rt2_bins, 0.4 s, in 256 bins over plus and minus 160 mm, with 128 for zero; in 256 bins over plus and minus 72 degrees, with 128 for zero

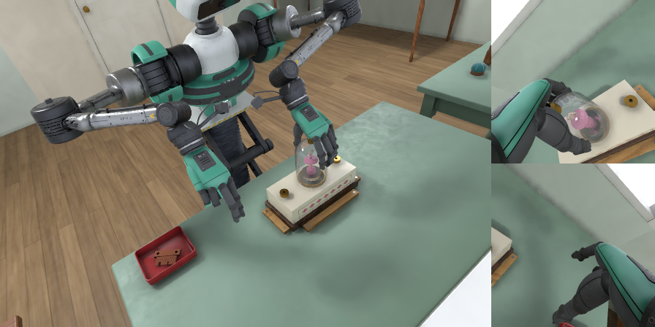R 515 -269 184, -1 0 -100, 100 0 -1, 96, tips 15 -12 123, 24 102 126, 6 106 126, -10 40 66, -22 39 60. L 519 -6 159, 0 0 -100, -100 0 0, 80, tips 15 1 124, 21 -93 126, 4 -93 126, -12 -88 122, -27 -90 109. Base. Camera 966 -426 674, -68 35 -64, 56 81 -16

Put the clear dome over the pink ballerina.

0 128 128 128 128 128 128 0 128 128 128 128 128 128 128 128 128 128 128 128 128 128 128 128 128 123 128 128 128 83 128 128 128 128 128 128 128 128 128 128 128 128 128 128 128 128 128 128
